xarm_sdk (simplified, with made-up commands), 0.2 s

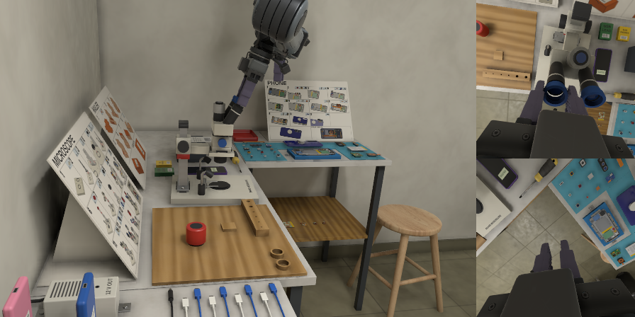R 300 -300 335, 0 0 -100, 0 -100 0, 17. L 324 31 301, 31 16 -94, 45 -89 -1, 36. Base. Camera -65 1187 515, 30 -90 -31, -94 -33 5
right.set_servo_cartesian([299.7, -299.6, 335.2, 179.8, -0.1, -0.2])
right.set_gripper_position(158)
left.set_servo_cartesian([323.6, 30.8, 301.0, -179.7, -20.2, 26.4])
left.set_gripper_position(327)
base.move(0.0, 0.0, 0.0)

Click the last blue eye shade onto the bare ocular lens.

right.set_servo_cartesian([300.0, -299.6, 335.3, 179.8, -0.1, -0.2])
left.set_servo_cartesian([324.1, 30.8, 299.1, -179.7, -20.1, 26.4])
left.set_gripper_position(237)
base.move(0.1, -0.1, 0.0)
